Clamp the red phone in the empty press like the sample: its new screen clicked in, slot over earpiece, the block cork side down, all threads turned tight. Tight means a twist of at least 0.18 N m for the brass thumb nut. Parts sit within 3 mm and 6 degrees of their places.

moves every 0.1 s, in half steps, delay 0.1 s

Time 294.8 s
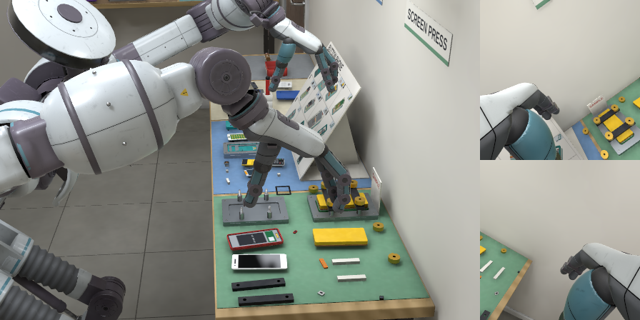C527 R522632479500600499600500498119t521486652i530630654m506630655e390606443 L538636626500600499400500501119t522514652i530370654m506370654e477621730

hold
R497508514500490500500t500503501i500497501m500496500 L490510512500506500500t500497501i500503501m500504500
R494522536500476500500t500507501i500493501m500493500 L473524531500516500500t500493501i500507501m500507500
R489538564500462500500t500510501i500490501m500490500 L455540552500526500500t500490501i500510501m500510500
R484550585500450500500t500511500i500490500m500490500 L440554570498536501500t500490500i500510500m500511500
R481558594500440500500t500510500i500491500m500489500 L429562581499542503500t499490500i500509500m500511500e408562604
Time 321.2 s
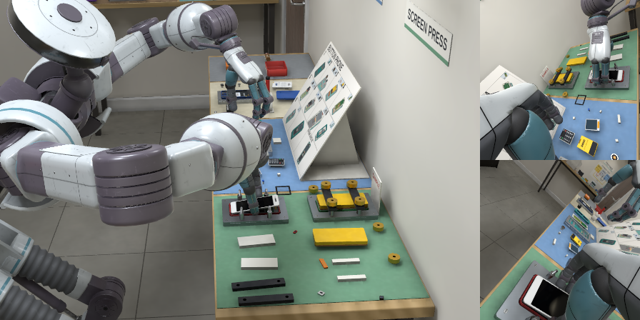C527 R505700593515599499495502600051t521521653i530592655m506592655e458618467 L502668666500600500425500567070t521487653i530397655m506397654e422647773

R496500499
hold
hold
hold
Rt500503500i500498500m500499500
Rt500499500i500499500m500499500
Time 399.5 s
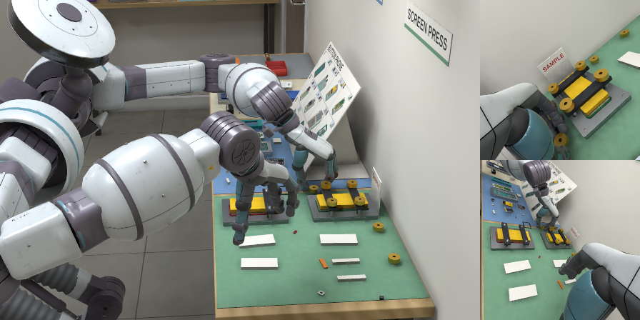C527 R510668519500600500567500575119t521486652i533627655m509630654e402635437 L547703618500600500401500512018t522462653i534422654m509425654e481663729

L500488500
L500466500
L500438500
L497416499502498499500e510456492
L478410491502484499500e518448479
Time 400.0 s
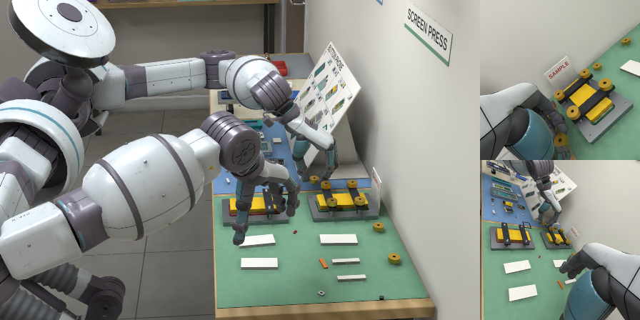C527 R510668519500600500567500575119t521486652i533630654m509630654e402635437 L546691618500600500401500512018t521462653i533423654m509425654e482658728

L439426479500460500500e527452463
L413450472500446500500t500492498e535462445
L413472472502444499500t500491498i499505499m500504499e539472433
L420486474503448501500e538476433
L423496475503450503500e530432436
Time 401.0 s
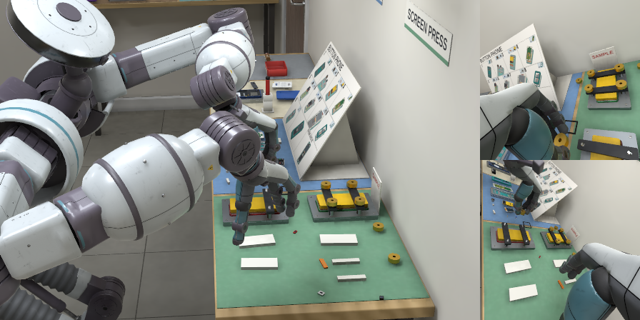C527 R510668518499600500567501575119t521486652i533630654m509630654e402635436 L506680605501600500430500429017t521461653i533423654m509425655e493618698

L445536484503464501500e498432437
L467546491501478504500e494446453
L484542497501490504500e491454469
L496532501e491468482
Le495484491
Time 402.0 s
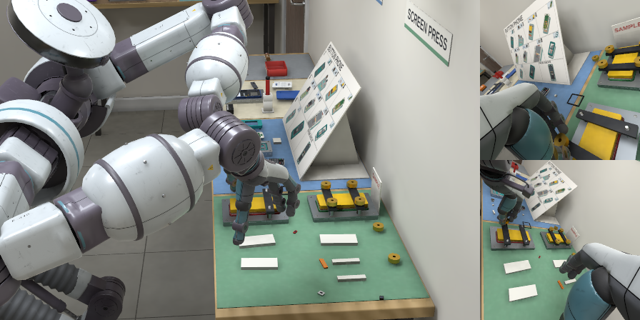C527 R510668519500600500567500575119t521486652i533630654m509630654e402635436 L498691603500600501444501417017t521461653i533423654m509424655e491604686

Lt502491498i499505498
hold
hold
Lt501493498i499504499m500503499
Lt501494499
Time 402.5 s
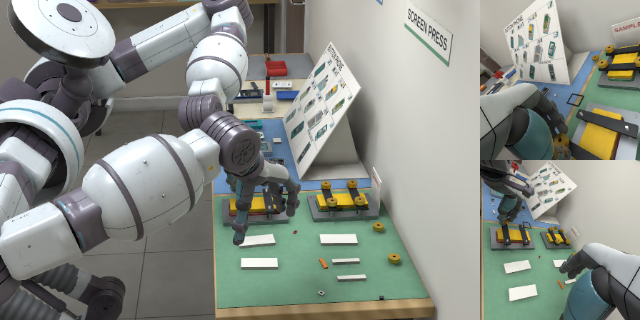C527 R510668519500600500567500575119t521486652i533630654m509630654e402635436 L498691602500600501444501417018t521461653i533423654m509425655e492604686

L499502498
L499506496497498499500i500504499
L499508496
L500508500500500500500
L500508500e497490492
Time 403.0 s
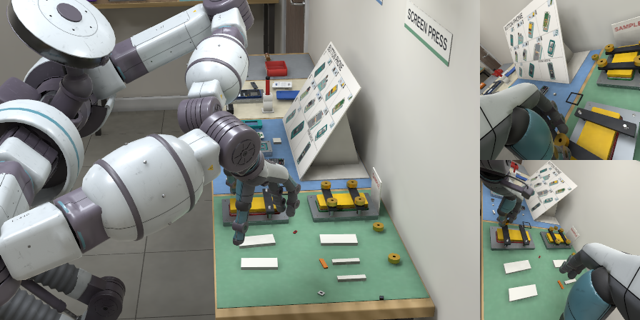C527 R510668518500600500567500575119t521486652i533630654m509630654e402635436 L498692602500600500445500417018t522462653i533423654m509425655e492605685

L500506500e494480494
L500498500t500492498e503510503
Le506518506
hold
Li499504499
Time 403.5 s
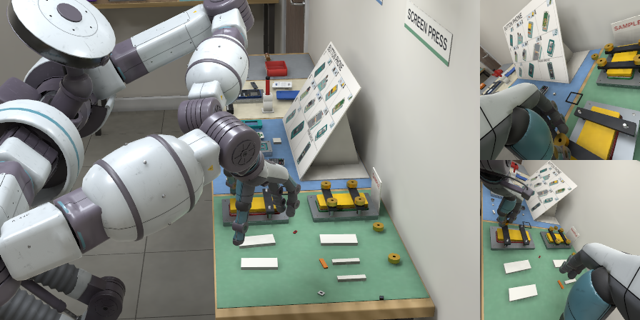C527 R510668519499600500567500575119t521486652i533630654m509630654e402635436 L498692602500600500444500417018t521462653i534423654m509425655e492605685

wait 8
Lt500496499i500502499m500502499
Lt500499500i500501500m500501500
Lt500501500i500499500m500499500
hold
Lt500501500i500499500m500498500
Lt500501500i500498500
Lt500505500i500495500m500495500
Lm500494500
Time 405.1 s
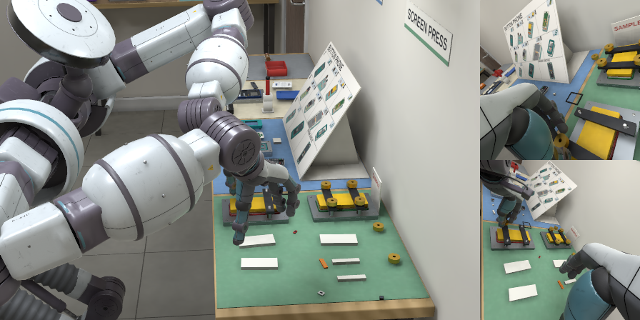C527 R510668518500600500567500575119t521486652i533630654m509630654e402635436 L498692602500600500444500417024t521465654i533420654m509422655e492605685

Lt500502500
hold
L499500509e494492502
L496500525503500497500e484468508
L498498535505500496500e478458510
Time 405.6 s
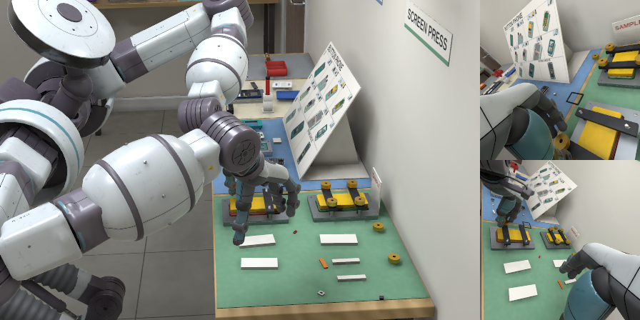C527 R510668518499600500567500575119t521486652i533630654m509630654e402635436 L497693604501600501444501417031t521468654i534417654m509417655e490602686

L505498532505500496500e483472512
L514500527505500496500t501495499
L523502522
L526502514t504491498
L529500504t508491499
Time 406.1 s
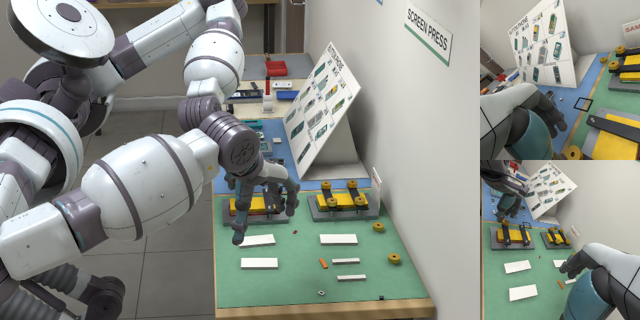C527 R510668519500600500567500575119t521486652i533630654m509630654e402635437 L500692611503600504444505417032t516469653i534417654m509417655e488598690

L527500492t508494499
L521500482500498500500t510498500
L514500474t509502501
L502500471t506506502
L493502475t503509502
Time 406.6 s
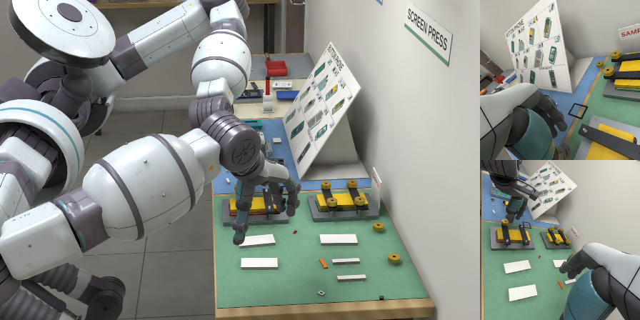C527 R510668519500600500567500575119t521486652i533630654m509630654e402635436 L505692607503600504445505417021t527458651i534417654m509417655e489599687

L484502480t499511503
L478502487t496512503
L473502495t493512502
L472502506t491510501e497494497
L476502515t490505500e495492508
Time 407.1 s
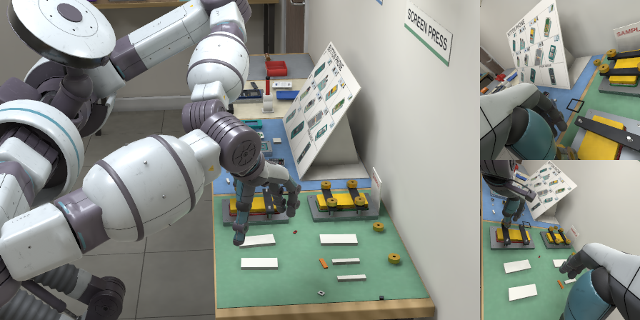C527 R510668518499600500567500574119t521486652i533630654m509630654e402635436 L500692604503600504445505417037t529474654i534417654m509417655e490598683

L485500523t489499500
L497500527t491494499
L507500525t495492499
L515502518t499490499
L520500510t503490499
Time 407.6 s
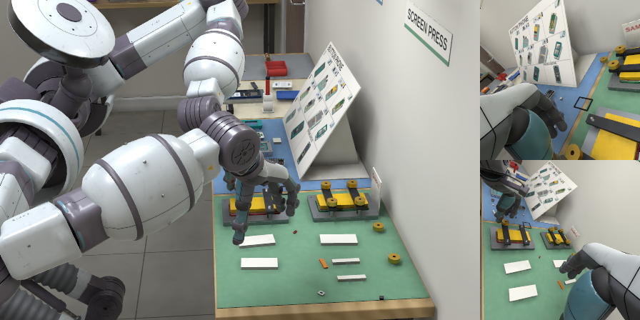C527 R510668519500600500567500575119t521486652i533630654m509630654e402635437 L499692610503600504444505417035t514472653i534417654m509417655e488598689

L526500501t505492499
L525500493t508493500
L522502484t510497500
L515502476t511502501
L504502471t510507502
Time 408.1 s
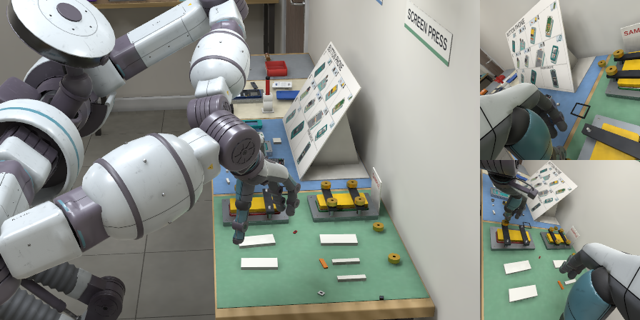C527 R510668519500600500567500575119t521486652i533630654m509630654e402635437 L505692609503600504444505417020t519457651i534417654m509417655e489599688

L494504472t507511503
L484504478t503513503e503494473
L476504485t499515503
L473502495t495515503
L472502506t493513502
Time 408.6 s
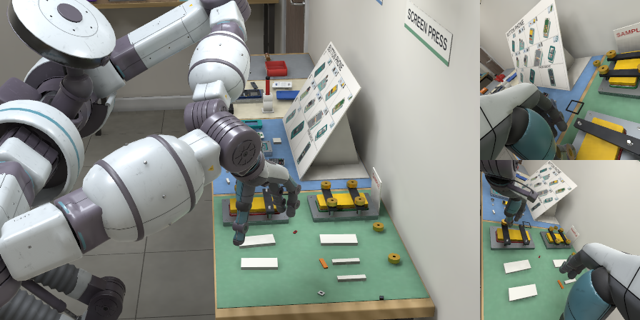C527 R510668518499600500567500574119t521486652i533630654m509630654e402635436 L502692604503600504445505417032t531469654i534417654m509417655e490598683

L478502514t491506500
L487500522t491500499
L496500525t492495499
L506500523t494491499
L516500520t497489499
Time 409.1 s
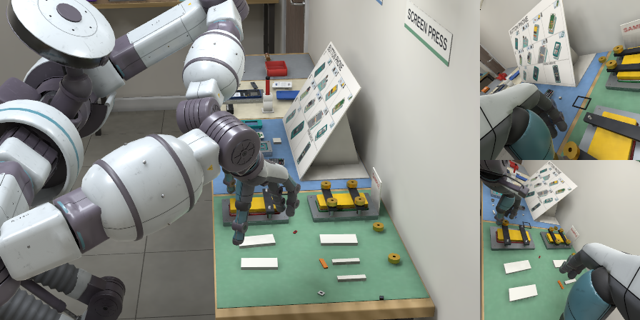C527 R510668518500600500567500575119t521486652i533630654m509630654e402635436 L499692609503600504444505417041t517478654i534417654m509417655e488598688

L522500513t501488499
L525500504t505488499
L525500493t508489499
L524502483t511493500
L516502475t511499501
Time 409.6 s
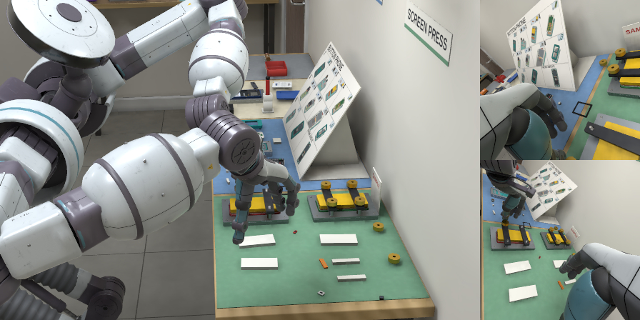C527 R510668519500600500567500575119t521486652i533630654m509630654e402635437 L504692610503600504444505417022t516459651i534417654m509417655e488599690

L504502471t510504501
L492502473t506508502e504492471
L484502478t503511502e503494473
L476502487t499514503
L473502495t495515503
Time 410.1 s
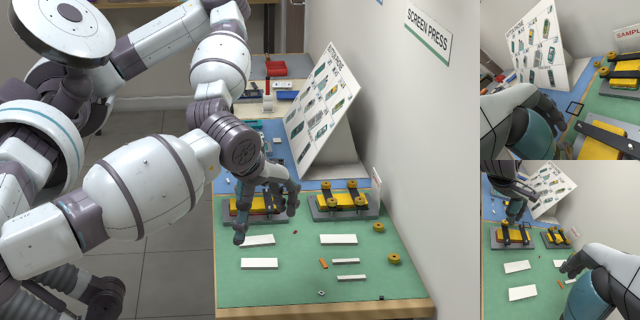C527 R510668518499600500567500575119t521486652i533630654m509630654e402635436 L503692604503600504445505417022t532459651i534417654m509417655e490599684

L472502506t492515503
L476504515t491512502
L483502523t490503500
L494500525t489496499
L506500523t490492498
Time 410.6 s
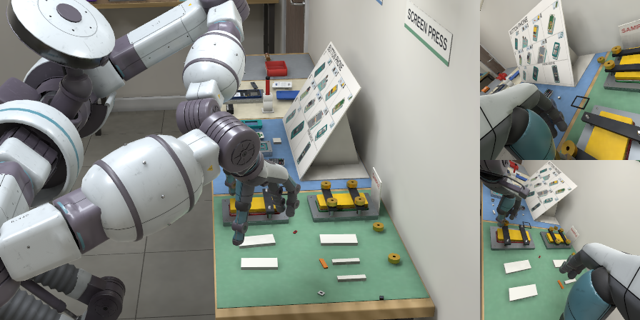C527 R510668518500600500567500575119t521486652i533630654m509630654e402635436 L498692608503600504445505417043t522480655i534417654m509417655e489599687

L516502520t494489498
L521500511t500489499
L524500502t504490499
L525500493t507491499
L522502484t510494500e505500483
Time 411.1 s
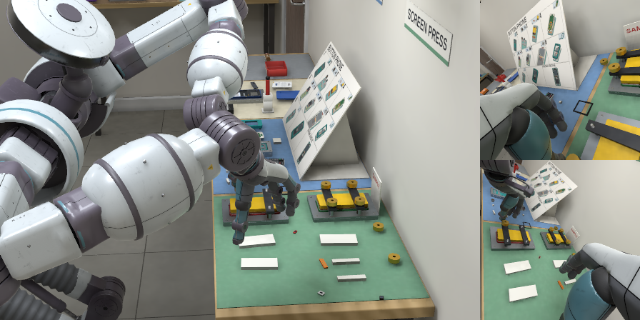C527 R510668519500600500567500575119t521486652i533630654m509630654e402635437 L503692611503600504444505417028t512464651i534417654m509417655e488600690

L516502475t511498501e506496475
L506500470t512504502
L492500473t509508503
L484502478t505512503
L477502485t500515503
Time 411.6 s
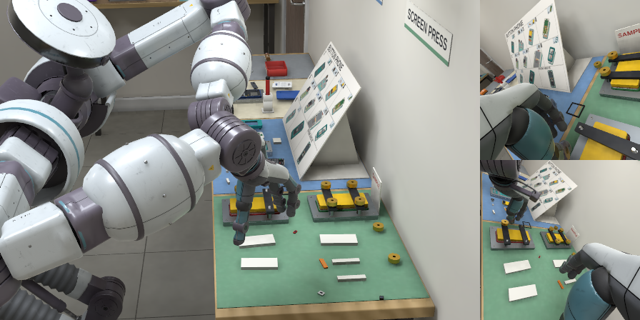C527 R510668518499600500567500575119t521486652i533630654m509630654e402635436 L504692605503600504445505417020t530457652i534417654m509417655e490599684

L473502495t495515503
L470502505t493515502
L464504513t491511502
L467502514t490503500
L477500506t491498499
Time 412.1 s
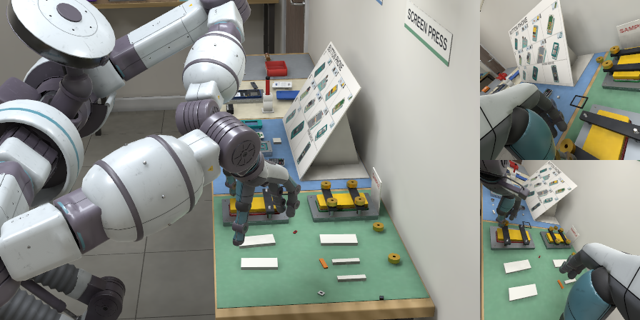C527 R510668518500600500567500575119t521486652i533630654m509630654e402635436 L496692606503600504445505417039t524476655i534417654m509417655e489598684

L491500493t497493499
L512502474t500493499
L521502471e506500475
Le501496485
hold
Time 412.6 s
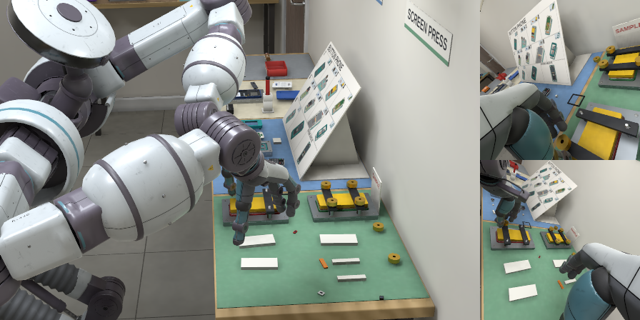C527 R510668518499600500567500575119t521486652i533630654m509630654e402635436 L498692602503600504445505417031t521468653i534417654m509417655e490598680

Lt500499500
L500500500
hold
hold
hold
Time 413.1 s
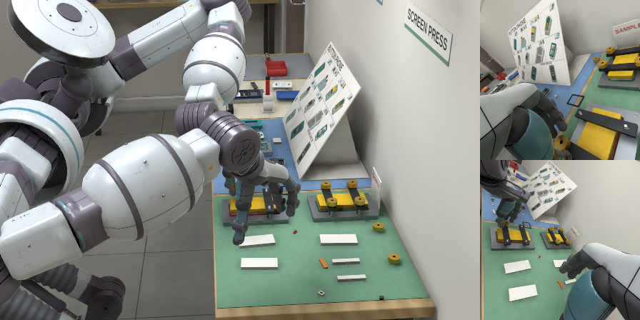C527 R510668518500600500567500575119t521486652i533630654m509630654e402635436 L498692602503600504445505417031t521468653i534417654m509417655e490598680

hold
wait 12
L500502500
L500504500t500498500i500501500m500503500
Lt500495500i500504500m500506500
Lt500495500
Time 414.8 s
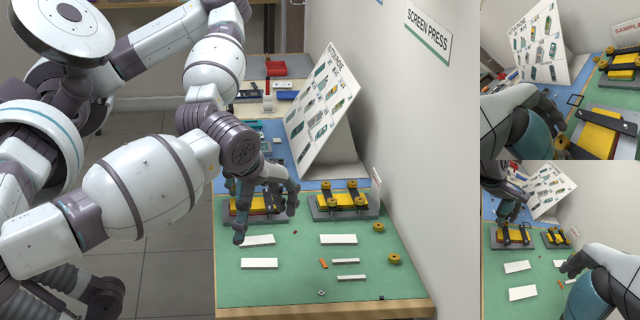C527 R510668519500600500567500575119t521486652i533630654m509630654e402635436 L498693602503600504445505417029t521467653i534417654m509418655e490599680

Lt500495500i500504500m500506499
Lt500501500i500504500m500506500
Lt500501500i500504500m500505500
Li500504500m500500499
Li500504500m500499499
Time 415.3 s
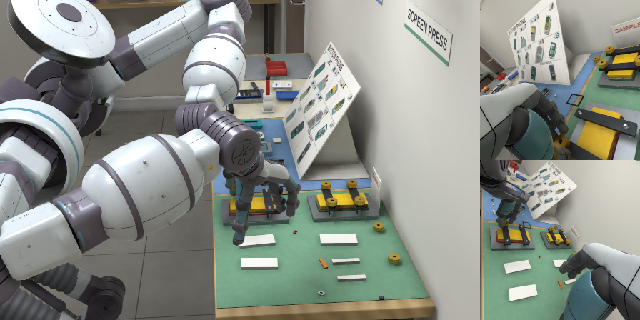C527 R510668519500600500567500575119t521486652i533630654m509630654e402635436 L498693602503600504445505417020t521465654i534424654m509426655e490598680

Li500505500
Lt501492498i500502499m500504499
Lt502482495i499506497m500508497
Lt503474492i498511496m499512495
Lt502478494i498509497m499510496
Li498509497
Li498510497
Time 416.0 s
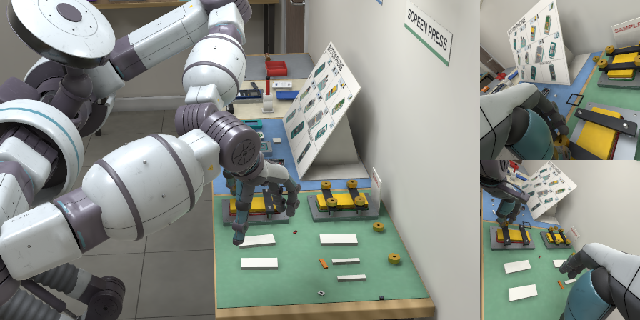C527 R510668518500600500567500575119t521486652i533630654m509630654e402635436 L498693602503600504445505417015t521462653i534426655m508427654e490599680

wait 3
L500500500500502500500
L500500500500516500500
L501500502500530500500
L501500502500536500500
L501500502500538500500t502478493i498511496m500510496
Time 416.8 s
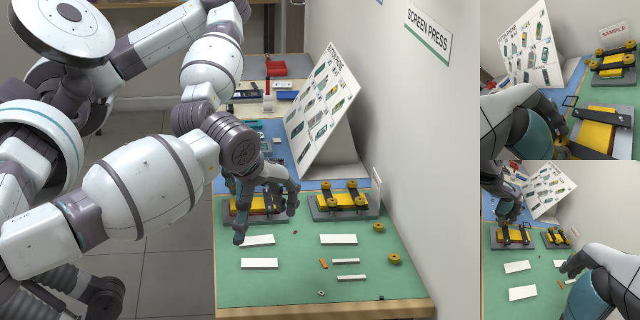C527 R510668518500600500567500575119t521486652i533630654m509630654e402635436 L498693602503600504430505429015t522462653i534426655m508427654e490598684

L500500500500538500500t502475491i498512495m500511495
L500500500498538501500t501480493i498510496m500509496
L500500500498538501500
L500500500500538500500
L500500500500538500500
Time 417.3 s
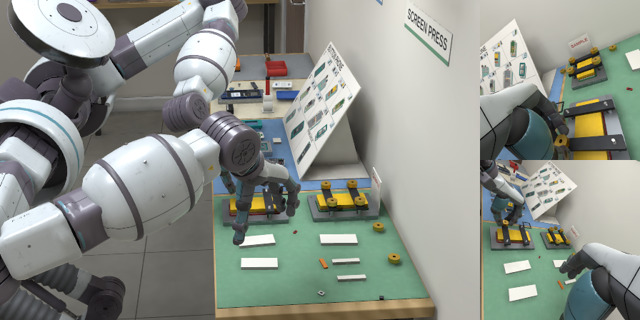C527 R510668519500600500567500575119t521486652i533630654m509630654e402635436 L498693602504600503409505458016t521462653i534426654m509427654e487600694

L500500500498538501500
L500500500498538501500
L498500501498538501500
L498500501500538500500
L500500500500538500500
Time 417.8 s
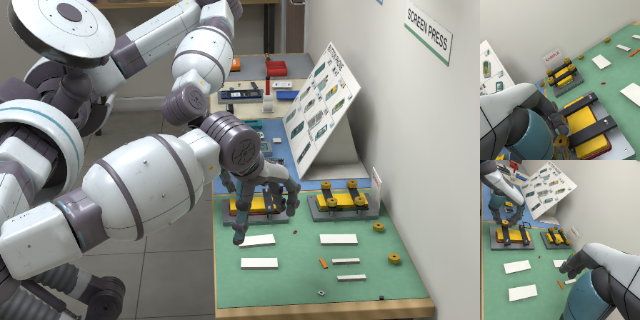C527 R510668519500600500567500575119t521486652i533630654m509630654e402635436 L498693602505600502400505493015t521462653i534426654m509426654e484603707

L500500500498538501500t502477493i498512496m499511495
L498500501498538501500t502478493i498511496m499510495
L498500501498538501500t501480494i498510497m499510496
L500500500498538501500t501479493i498511496
L500498500498536501500t502476492i498513496m500512495
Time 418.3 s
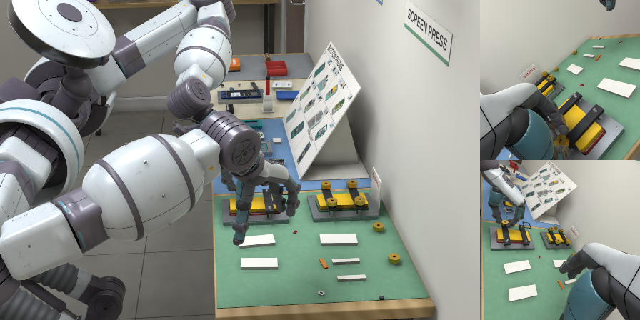C527 R510668519500600500567500575119t521486652i533630654m509630654e402635436 L498693602505600500404505529015t522462653i534426654m508427654e478609721

L500500500500536500500t502477493i498512496m500511495
L500500500500538500500t501481494i498510496m500510495
L497500499498538501500
L498500501498538501500t501480494m499510496
L498498501498538501500t501479494i498511497
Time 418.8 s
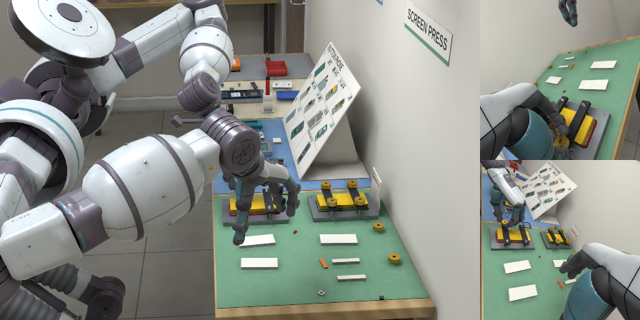C527 R510668519500600500567500575119t521486652i533630654m509630654e402635436 L498693602505600498420505560015t521462653i534426654m509426654e472614732

L498498501498538501500t502476492i497512496m499512495
L500500500500538500500t502473491i497514495m499514494
L499500498500538500500t502476492i498513495m500512494
L500500500501538502500t501481494i498511496m500509496
L500500500499538503500
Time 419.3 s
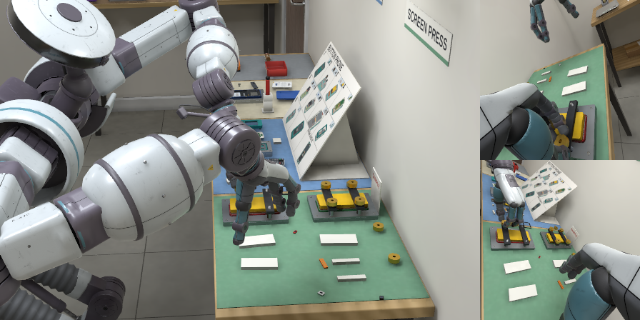C527 R510668519500600500567500575119t521486652i533630654m509630654e402635436 L498693602505600497447505584015t522462653i534426654m509427654e468617738

L498498501498538501500
L498500501500538500500
L500500500500538500500t500479493m500510495
L500498500500538500500t500480494m500509496
L500500500500538500500t500479493m500510495
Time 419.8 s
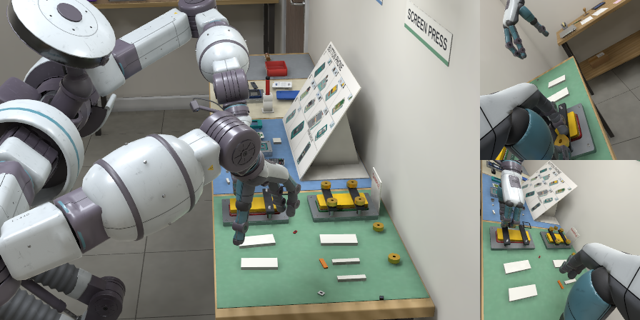C527 R510668518500600500567500575119t521486652i533630654m509630654e402635436 L498693602503600496479505598016t522462653i533425654m509427654e469621740

L498500501500538500500t500476492i498513495m499511495
L498498501500538500500t500473491i498515495m499512495
L499498498501528502500t499472490i498516494m499513494
L499500498501518502500
L499500498500514500500
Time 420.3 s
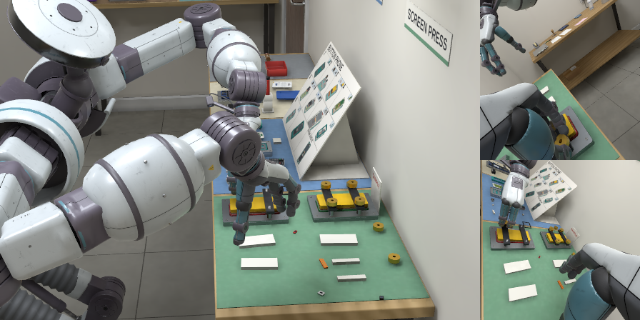C527 R510668519500600500567500575119t521486652i533630654m509630654e402635437 L498693602501600495507505600014t524461653i534426654m508428654e472629738

L500498500500514500500
L500500500500514500500
L499500498500512500500
L499498498500512500500t496472490i497514495
L500500500500514500500
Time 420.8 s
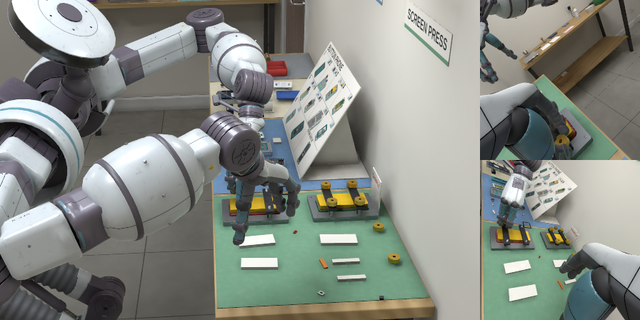C527 R510668519500600500567500575119t521486652i533630654m509630654e402635436 L498693602501600495519505598014t525461653i534426654m508429654e474632737

L500500500500514500500
L499498498500514500500t495472490
L499500498500514500500
L499500498500514500500
L499500498500514500500t493472490m500511495
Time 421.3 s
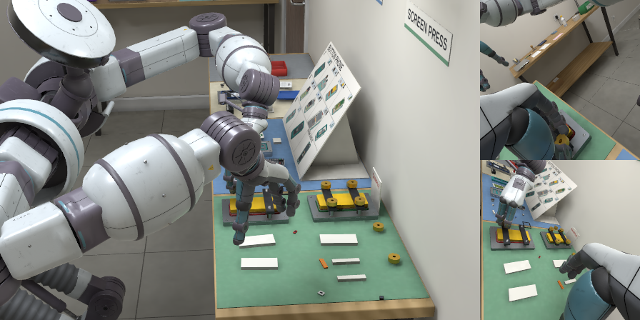C527 R510668519500600500567500575119t521486652i533630654m509630654e402635437 L498693602500600495531505595014t525461653i534426654m508428654e476635735

L500500500500514500500
L500500500499514498500
L499500498500496500500
hold
hold
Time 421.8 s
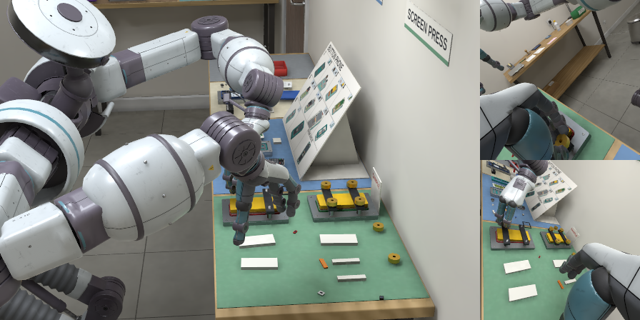C527 R510668519500600500567500575119t521486652i533630654m509630654e402635436 L498693602500600494533505594013t516461653i534426654m508429654e477636735

hold
Lt503473491
hold
L498500501500502500500
L498500501500512500500t504473490i497515494
L500500500500526500500
L499500498500534500500
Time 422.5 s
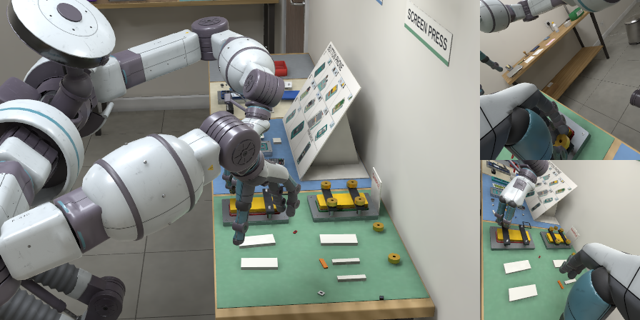C527 R510668518500600500567500575119t521486652i533630654m509630654e402635436 L499693602499600494542506591013t518460653i534425654m508429653e478638733

L497500499500536500500
L496500499502526499500
Lt508476492i497518493m500507496
hold
Lt510475492
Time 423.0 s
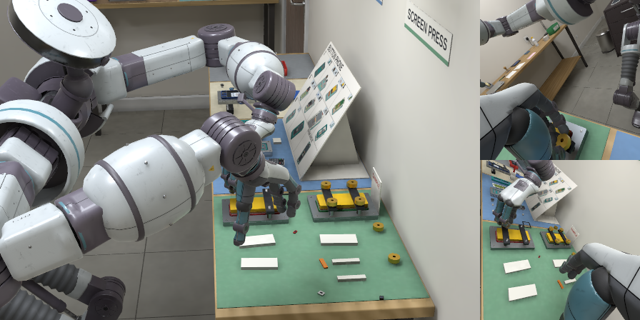C527 R510668518499600500567500575119t521486652i533630654m509630654e402635436 L499693602499600494557505582010t514459652i534425654m508433652e482641729

L495500504
hold
L498500501500500500500t511475491i496519493
hold
Lt511475491m500504498
hold
L500500500500500500500
Lt512475491i496520492
